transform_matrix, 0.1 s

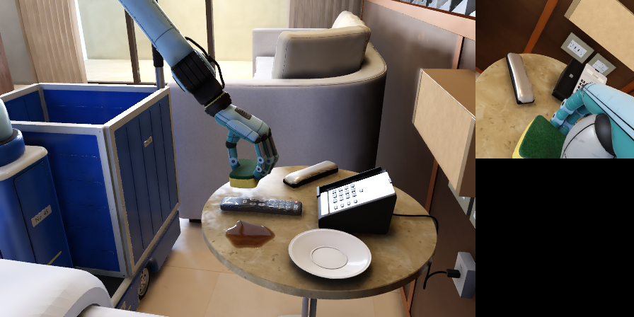R 174 677 616, 0 0 -100, -1 100 0, 42, tips 19 21 149, 25 81 150, 4 81 149, -15 77 145, -33 77 130. Camera 1020 824 1013, -90 -19 -40, -20 98 -2
matrix: -1.000 -0.007 -0.003 0.174 -0.007 1.000 0.001 0.677 0.003 0.001 -1.000 0.616; gripper: 0.042; thumb: 0.019 0.021 0.149; index: 0.025 0.081 0.150; middle: 0.004 0.081 0.149; ring: -0.015 0.077 0.145; little: -0.033 0.077 0.130

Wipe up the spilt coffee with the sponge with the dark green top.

matrix: -0.999 -0.042 -0.002 0.247 -0.042 0.999 0.001 0.691 0.002 0.001 -1.000 0.618; gripper: 0.028; thumb: 0.018 0.028 0.148; index: 0.025 0.078 0.149; middle: 0.005 0.079 0.148; ring: -0.015 0.075 0.144
